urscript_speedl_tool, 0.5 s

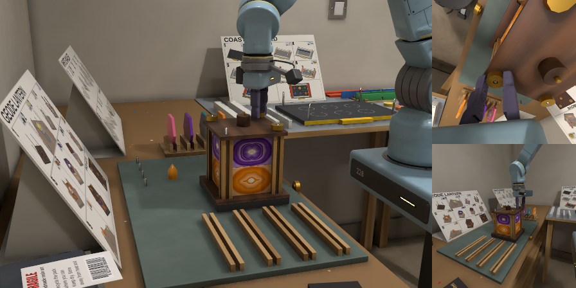R 86 226 984, 0 100 0, -51 0 -86, 23. Base. Camera 406, 0 29 96, 100 0 0

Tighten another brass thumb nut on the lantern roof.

speedl(in_tool([-0.018, -0.013, 0.000, 0.00, 0.00, 2.22]), a=5)
rq_move(193)
set_base([0.000, 0.000, 0.000])
